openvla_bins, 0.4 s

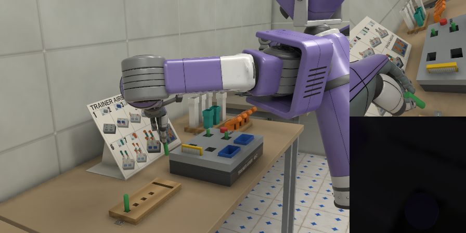R 360 -109 1523, 4 96 27, -60 24 -76, 62, tips 15 8 125, 24 85 126, 6 85 126, -10 40 66. L -35 74 1189, 13 95 29, 3 29 -96, 6, tips 15 -37 124, 23 -59 125, 6 -57 125, -10 -42 57. Base. Camera 563, -4 -96 -27

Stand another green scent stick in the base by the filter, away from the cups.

128 128 128 128 128 128 167 128 128 128 128 128 128 128 128 128 128 128 128 168 85 191 134 154 123 0 127 127 128 128 128 128 128 128 128 128 127 127 128 128 128
